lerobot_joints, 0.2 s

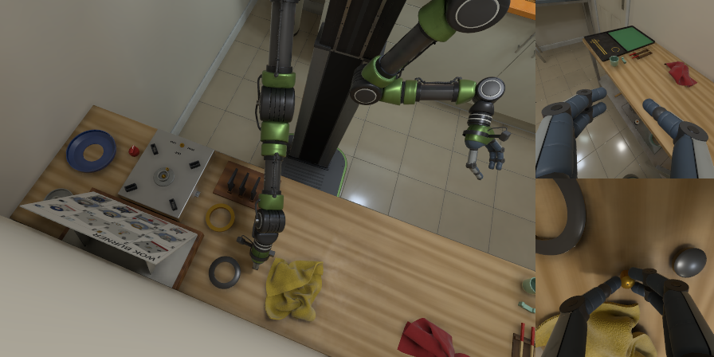R joints -16 33 34 -22 -31 -148, 672 -69 27, 0 0 -100, -100 1 0, 10, tips 0 -13 145, 12 13 146, -12 15 147. L joints 94 -26 137 65 -99 43, 240 518 309, 53 63 -57, 76 -65 0, 50, tips 0 34 145, 12 -33 147, -12 -33 147. Torso joints 814. Base. Camera 864 -29 1190, -38 -9 -92, -32 95 4
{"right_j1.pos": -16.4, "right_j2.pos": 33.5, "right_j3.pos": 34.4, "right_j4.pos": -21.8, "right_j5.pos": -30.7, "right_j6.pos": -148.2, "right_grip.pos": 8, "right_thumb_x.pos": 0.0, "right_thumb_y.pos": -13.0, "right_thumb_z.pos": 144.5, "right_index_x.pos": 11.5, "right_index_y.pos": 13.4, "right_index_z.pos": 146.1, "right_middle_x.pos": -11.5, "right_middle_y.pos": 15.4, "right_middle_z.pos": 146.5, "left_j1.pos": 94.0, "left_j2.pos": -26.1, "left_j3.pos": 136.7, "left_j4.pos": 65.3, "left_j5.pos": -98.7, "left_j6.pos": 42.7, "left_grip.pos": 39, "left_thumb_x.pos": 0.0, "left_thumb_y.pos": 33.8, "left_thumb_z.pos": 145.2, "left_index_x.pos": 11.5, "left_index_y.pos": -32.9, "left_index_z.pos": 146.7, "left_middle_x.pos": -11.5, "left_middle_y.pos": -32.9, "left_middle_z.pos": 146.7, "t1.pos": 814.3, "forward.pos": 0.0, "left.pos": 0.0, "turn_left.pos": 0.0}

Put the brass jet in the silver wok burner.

{"right_j1.pos": -16.0, "right_j2.pos": 30.4, "right_j3.pos": 42.4, "right_j4.pos": -19.3, "right_j5.pos": -35.4, "right_j6.pos": -151.2, "right_grip.pos": 0, "right_thumb_x.pos": 0.0, "right_thumb_y.pos": -3.3, "right_thumb_z.pos": 140.7, "right_index_x.pos": 11.5, "right_index_y.pos": 5.4, "right_index_z.pos": 143.1, "right_middle_x.pos": -11.5, "right_middle_y.pos": 5.4, "right_middle_z.pos": 142.5, "left_j1.pos": 94.0, "left_j2.pos": -26.1, "left_j3.pos": 136.7, "left_j4.pos": 65.3, "left_j5.pos": -98.8, "left_j6.pos": 42.7, "left_grip.pos": 39, "left_thumb_x.pos": 0.0, "left_thumb_y.pos": 33.7, "left_thumb_z.pos": 145.3, "left_index_x.pos": 11.5, "left_index_y.pos": -32.5, "left_index_z.pos": 146.1, "left_middle_x.pos": -11.5, "left_middle_y.pos": -32.5, "left_middle_z.pos": 146.1, "t1.pos": 814.3, "forward.pos": 0.0, "left.pos": 0.1, "turn_left.pos": 0.0}
